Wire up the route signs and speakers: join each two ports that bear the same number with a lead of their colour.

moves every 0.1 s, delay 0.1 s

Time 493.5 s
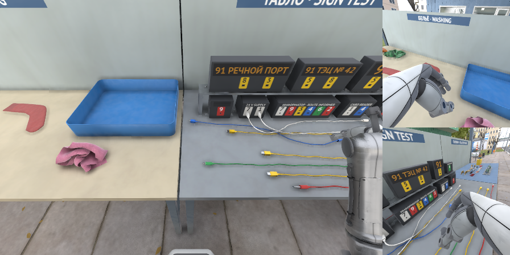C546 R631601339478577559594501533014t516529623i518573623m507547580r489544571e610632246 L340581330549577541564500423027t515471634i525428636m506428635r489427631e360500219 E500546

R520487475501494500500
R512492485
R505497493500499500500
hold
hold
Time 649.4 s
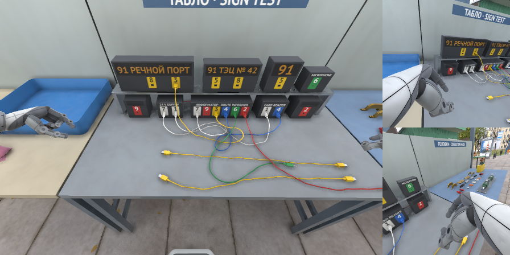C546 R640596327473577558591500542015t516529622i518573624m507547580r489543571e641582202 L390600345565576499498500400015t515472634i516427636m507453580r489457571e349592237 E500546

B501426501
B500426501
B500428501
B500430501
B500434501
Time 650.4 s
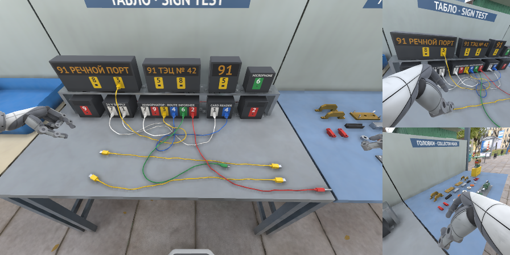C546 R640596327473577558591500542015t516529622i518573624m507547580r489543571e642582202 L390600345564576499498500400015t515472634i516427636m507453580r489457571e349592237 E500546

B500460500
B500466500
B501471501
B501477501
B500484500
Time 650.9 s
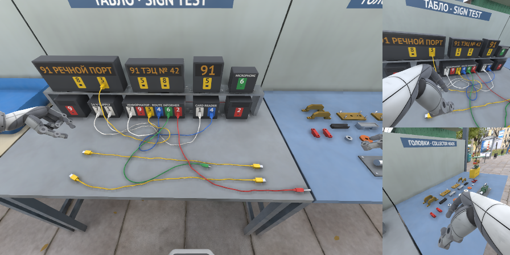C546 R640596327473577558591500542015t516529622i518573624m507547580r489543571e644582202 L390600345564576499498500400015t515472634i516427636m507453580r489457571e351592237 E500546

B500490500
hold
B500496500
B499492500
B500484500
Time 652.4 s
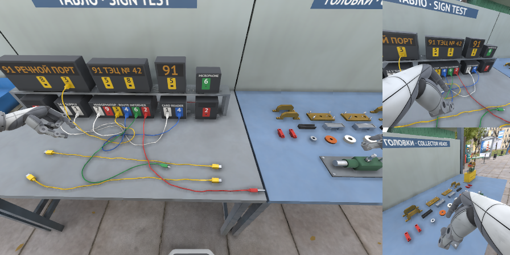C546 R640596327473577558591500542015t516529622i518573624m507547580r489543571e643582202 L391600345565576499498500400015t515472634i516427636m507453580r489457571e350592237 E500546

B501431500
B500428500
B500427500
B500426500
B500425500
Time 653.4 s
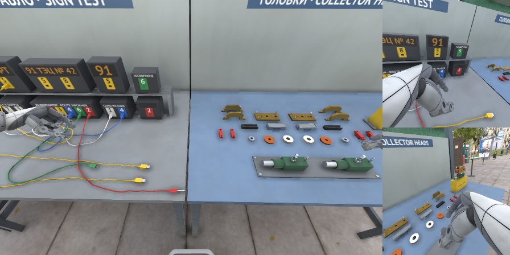C546 R640596327473577558591500542015t516529622i518573624m507547580r489543571e641582202 L390600345565576499498500400015t515472634i516427636m507453580r489457571e348592237 E500546

B501432500
B500435500
B500438500
B500441500
B500446500
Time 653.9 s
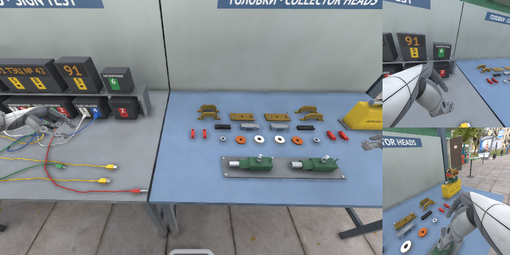C546 R640596327473577558591500542015t516529622i518573624m507547580r489543571e642582202 L390600345564576499498500400015t515472634i516427636m507453580r489457571e349592237 E500546

B500450500
B500455500
B500461500
B500467500
B500472500
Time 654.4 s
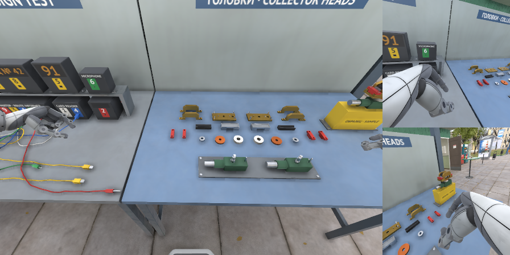C546 R640596327473577558591500542015t516529622i518573624m507547580r489543571e643582202 L390600345564577499498500400015t515472634i516427636m507453580r489457571e350592237 E500546

B500478500
B500484500
B500491500
hold
hold
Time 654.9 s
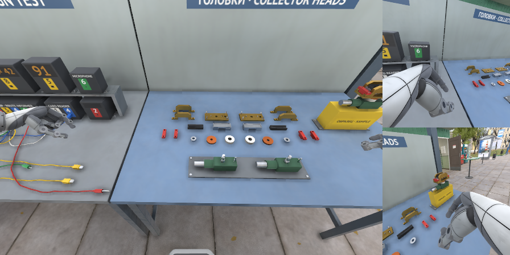C546 R640596327473577558591500542015t516529622i518573624m507547580r489543571e645582202 L390600345564577499498500400015t515472634i516427636m507453580r489457571e352592237 E500546

hold
hold
hold
hold
Lt500502501i500497501
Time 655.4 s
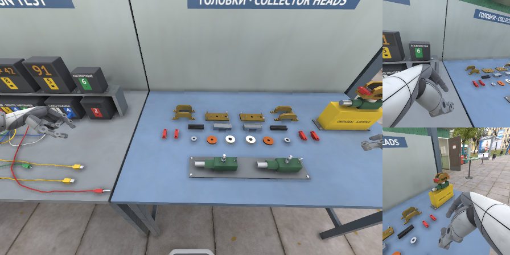C546 R640596327473577558591500542015t516529622i518573624m507547580r489543571e645582202 L390600345565576499498500400015t515472634i516427636m507453580r489457571e353592237 E500546

Lt498511502i499486502
Lt496525501i499473501
Lt495532498i500468498
Lt496527497i501476497
Lt498516497i501487497
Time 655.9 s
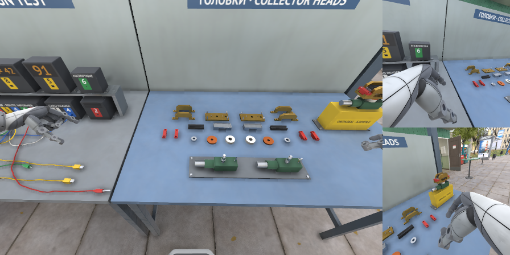C546 R640596327473577558591500542015t516529622i518573624m507547580r489543571e646582202 L390600345565576499498500400059t510499635i516396636m507453580r489457571e353592237 E500546

hold
hold
hold
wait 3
L502506493t501495501i500507501
L506514486t501492501i500510501
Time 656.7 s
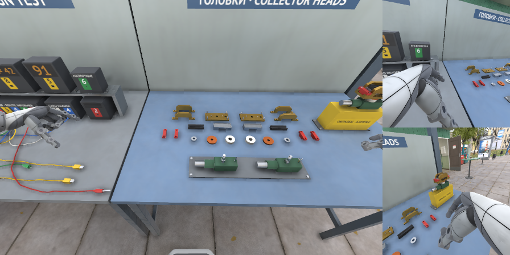C546 R640596327473577558591500542015t516529622i518573624m507547580r489543571e646582202 L390600345565576499498500400073t509510633i516388634m507453580r489457571e353592237 E500546

L510523477t502489501i500512501
L512531470t502489500i500510500
L514538465t502490499i500510498
L516542462t502490495i500511494
L517543461t503490492i500511491
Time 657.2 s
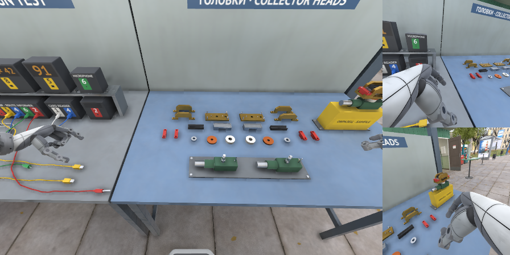C546 R640596327473577558591500542015t516529622i518573624m507547580r489543571e646582202 L395614333564576499499500400050t511495634i517405635m507453580r489457571e357599223 E500546

L517543462500501500500t503490490i500510491
L515541467t502490493i500509494
L511537472t502490496i501509497
L508528480i501509499
L505518487t501495499i501505500
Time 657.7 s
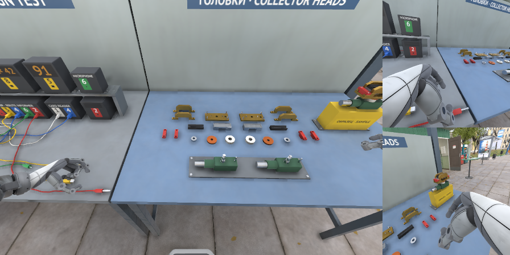C546 R640596327473577558591500542015t516529622i518573624m507547580r489543571e645582203 L403636315564576499498500400025t515479623i517422624m507453580r489457571e368608203 E500546

L503509493i500504500
Lt500497500
Lt500497500
Lt500499500
Lt500493498i501508497m500500499r500500499
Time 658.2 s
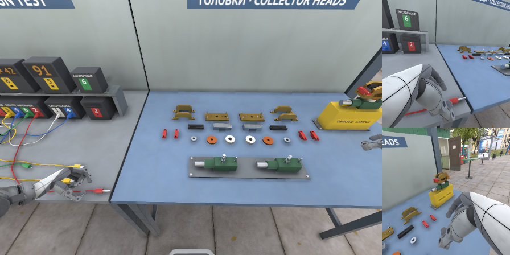C546 R640596327473577558591500542015t516529622i518573624m507547580r489543571e645582203 L405641312564576499498500400016t516473622i518428623m507453580r489457571e371609199 E500546

Lt500499500i500501500m499500500r499500500
L499500500t500496499i500503499m500500499r500500499
Lt500501501i500496502m500500501r500500501
Li500498501
hold
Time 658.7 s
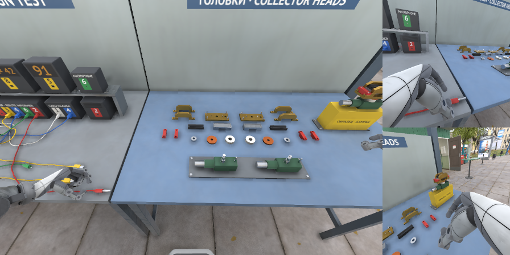C546 R640596327473577558591500542015t516529622i518573624m507547580r489543571e645582203 L405641312564576499498500400010t517469621i518431623m507453580r489457571e371609200 E500546

hold
L505506500
L511514500
L513518500e512514500
L511518500500500501500e512513500
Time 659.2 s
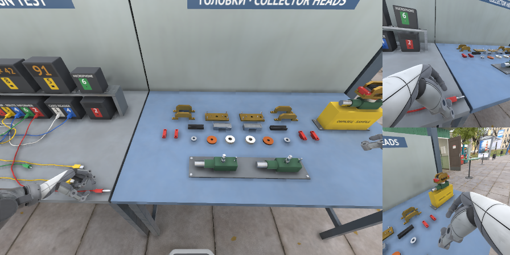C546 R640596327473577558591500542015t516529622i518573624m507547580r489543571e645582203 L408645312564576498498500400012t516470622i518429624m507453581r489457572e372611200 E500546

L507516500
L505513499
L502507499
hold
L500502499t500500501i500502500
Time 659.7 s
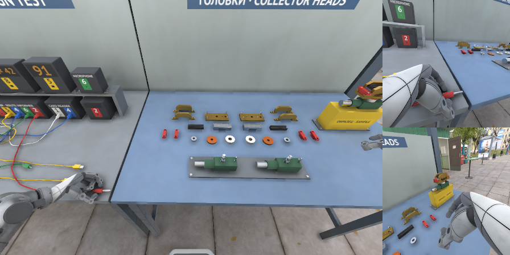C546 R640596328473577558591500542015t516529622i518573624m507547580r489543571e645582203 L411651312564577498497500400012t516469622i518429624m507453581r489457572e376616200 E500546

Lt500496501i500505500
hold
Li500505500
Lt501496500i501505500
Lt501496500i501505500
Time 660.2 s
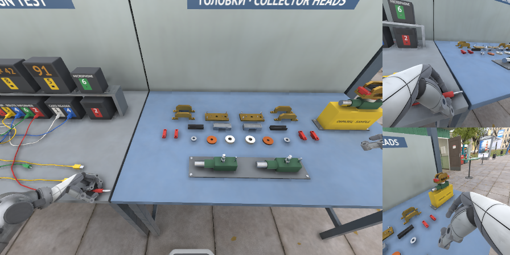C545 R640596328473577558591500542015t516529622i518573624m507547580r489543571e645582203 L411651312564577498498500400006t517466622i518435624m507453580r489457572e376616200 E500546

Li501505500
Li500503499r500500499
Lt501488497i502512494m500500497r500500497
Lt502480492i504519488
Lt502477491i504521487m500500496r500500497
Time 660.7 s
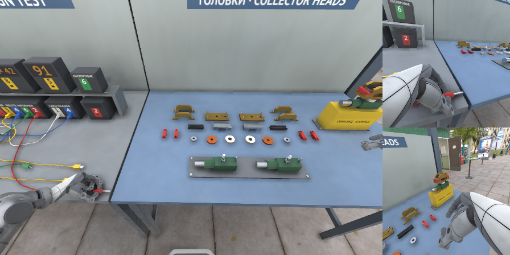C545 R640596328473577558591500542015t516529622i518573624m507547580r489543571e645582203 L411651312564577498498500400001t517463622i519439623m507453579r489457570e376616200 E500546

Lt502478491m500500497r500500497
Lt502478492m500500497r500500497
Lt502479492m500500497r500500497
Lt502479492m500500497r500499497
L499499500t502479491m500500497r500499497
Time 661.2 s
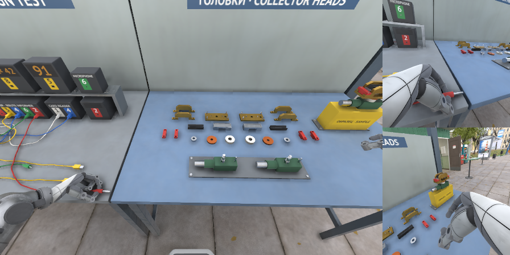C545 R640596328473577558591500542015t516529622i518573624m507547580r489543571e645582203 L411652312564577498498500400000t518462621i519439623m507453574r489457565e376616200 E500546

L499490500t502479491m500500497r500499497
L499479500t502481492i504519489m500500497r500499497
L498469501500498500500t501486495i502514493m500500497
L496465506500495500500t501491498i502509496m500499497r500499498
L491474516500489500500t501491497r500499499
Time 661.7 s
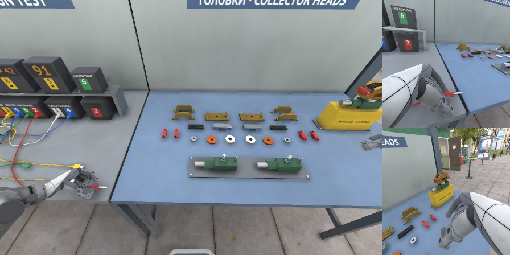C546 R640596327473577558591500542015t516529622i518573624m507547580r489543571e645582203 L410642313564577500500500400000t518462621i519439623m507453569r489455561e374613200 E500546

L484486527500482500500t501491497i502510495m500498499r500498499
L479494537500475500500t501489496i502511494r500499500e522530521
L476497544500471500500t501487495i502513493e530539530
L475499546500469500500t502485494i503516491
L475499546500468501500t502483493i503517490
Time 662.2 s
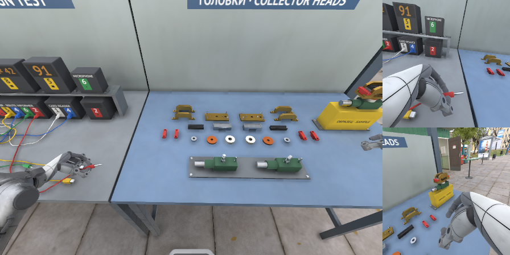C546 R640596327473577558591500542015t516529622i518573624m507547580r489543571e645582203 L400636332559577524538499408001t518462622i519439623m507451568r489453560e380623209 E500546

L476498546500468501500t502480492i504519488
L477498547500468501500t502478491i505521487
L476499548500468501500t502479491
L476499548500468502500t502479491
L477498548500468502500t502479491
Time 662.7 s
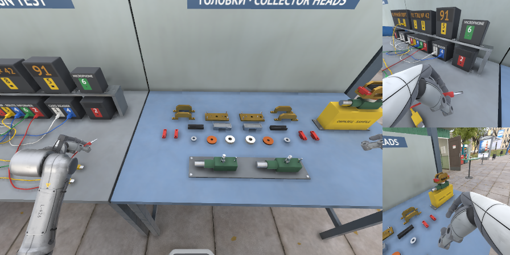C546 R640596327473577558591500542015t516529622i518573624m507547580r489543571e645582202 L386635358537577551582499443001t518462621i519439623m507451568r489453560e398638236 E500546

L478498548500468501500t502479491
L479499548499469501500t502479491e529492567
L480500546499471501500t502479491e522486563
L485503540500478502500t502479491e516485550
L491508533500486501500t502479491e511486537
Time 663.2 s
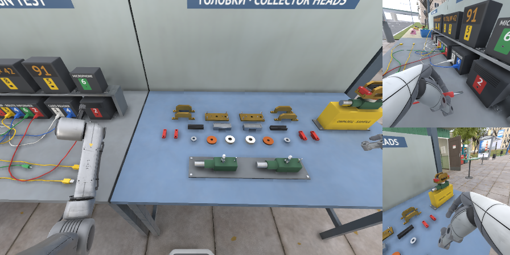C546 R640596327473577558591500542015t516529622i518573624m507547580r489543571e645582202 L373635383505578562600499493001t518462621i519439623m507451568r489453560e413637270 E500546

L496513528500492501500t502479491e507488527
L498515526t502479491
L500516523t502479491
L500513518t502479491
L500508510t502479491
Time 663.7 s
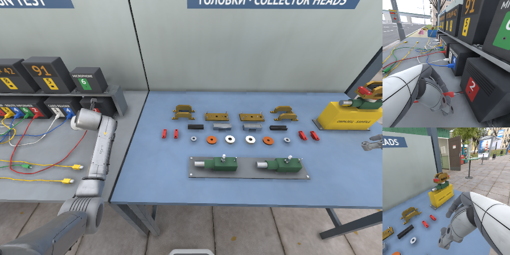C546 R640596327473577558591500542015t516529622i518573624m507547580r489543571e645582202 L372642397498578562600500503001t518462621i519439623m507451568r489453560e417631284 E500546

Lt502479491
Lt501484494i503516491
Lt500489497i502511495m500500499r500500499
Lt500491497i501510495
L498499503499501500500t500491497
